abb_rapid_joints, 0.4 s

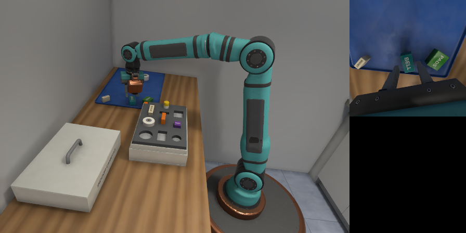R joints 7 10 97 0 73 -130, 743 -86 877, 1 0 -100, -84 -54 0, 45. Base. Camera 322 850 1442, 16 -82 -55, -96 -26 12
MoveAbsJ [7.2,9.8,97.0,-0.1,72.7,-129.9], vmax, fine, tool0;
g_MoveTo 45.0;
Set_base [0.0,0.0,0.0];

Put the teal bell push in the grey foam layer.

MoveAbsJ [7.2,10.2,98.8,-0.1,70.4,-129.9], vmax, fine, tool0;
